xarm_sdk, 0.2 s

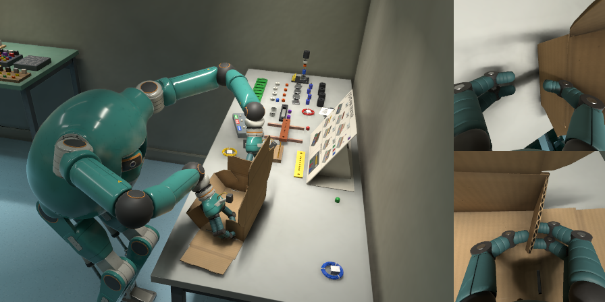R 560 -115 10, 63 -11 -77, -7 -99 8, 0, tips 0 -8 130, 12 12 134, -12 7 127. L 552 145 60, 18 -40 -90, -18 -91 37, 40, tips 0 29 130, 12 -29 131, -12 -29 131. Base. Camera 844 -1061 943, -27 80 -53, 94 34 3
right.set_servo_cartesian([559.8, -115.2, 9.5, 174.0, -39.0, -0.1])
right.set_gripper_position(1)
right.move_thumb(0.0, -7.9, 129.7)
right.move_index(11.5, 12.1, 133.6)
right.move_middle(-11.5, 6.6, 126.8)
left.set_servo_cartesian([551.7, 144.9, 59.8, 157.7, -13.6, -5.6])
left.set_gripper_position(271)
left.move_thumb(0.0, 28.8, 130.0)
left.move_index(11.5, -28.5, 130.9)
left.move_middle(-11.5, -28.6, 131.1)
base.move(0.0, 0.0, 0.0)

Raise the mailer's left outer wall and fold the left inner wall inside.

right.set_servo_cartesian([558.9, -112.6, 6.2, 173.9, -39.0, 0.5])
right.set_gripper_position(3)
right.move_thumb(0.0, 3.8, 120.5)
right.move_index(11.5, -4.4, 123.7)
right.move_middle(-11.5, -1.6, 124.0)
left.set_servo_cartesian([545.3, 158.1, 62.1, 155.3, -7.5, -4.6])
left.set_gripper_position(365)
left.move_thumb(0.0, 39.5, 130.6)
left.move_index(11.5, -32.2, 130.8)
left.move_middle(-11.5, -32.3, 131.0)
